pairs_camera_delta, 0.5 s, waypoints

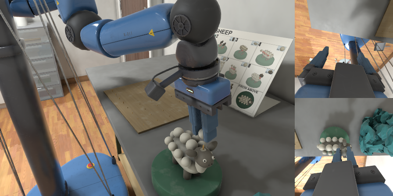R 116 67 442, 20 84 50, 54 34 -77, 20. L -317 -276 1087, -3 89 45, 39 42 -82, 94. Base. Camera 454, -4 -88 -47

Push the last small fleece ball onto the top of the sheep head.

R: position x=+1 y=+8 z=-2 rotation rx=-0.3 ry=+0.1 rz=+0.0 grip=-20 | L: position x=+0 y=+0 z=+1 | base forward=+0 left=+0 turn_left=+0.0
